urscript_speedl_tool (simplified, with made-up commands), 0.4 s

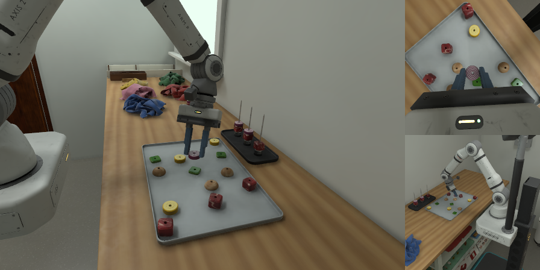R -9 312 567, -11 93 -36, -96 -1 28, 32. Base. Camera 412, 2 42 91, 100 -4 0

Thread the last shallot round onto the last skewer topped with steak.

speedl(in_tool([-0.094, -0.123, -0.130, 0.55, 0.02, -1.35]), a=5)
rq_move(185)
set_base([0.000, 0.000, 0.000])
